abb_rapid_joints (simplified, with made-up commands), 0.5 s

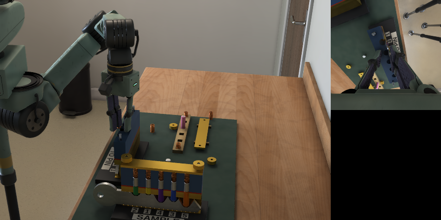R joints -55 117 55 122 48 101 36, 514 -99 155, 0 0 -100, -90 44 0, 22. Torso joints 569. Base. Camera 616 -1220 744, 1 90 -44, 100 0 2
MoveAbsJ [-55.0,116.5,54.8,122.3,48.1,101.4,36.2], v10, fine, tool0;
g_MoveTo 22.4;
Set_torso [569.1];
Set_base [0.0,0.0,0.0];

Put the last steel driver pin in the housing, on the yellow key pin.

MoveAbsJ [-55.0,117.2,54.2,121.2,47.5,102.0,35.9], v10, fine, tool0;
g_MoveTo 22.6;
Set_base [-0.1,0.1,0.0];
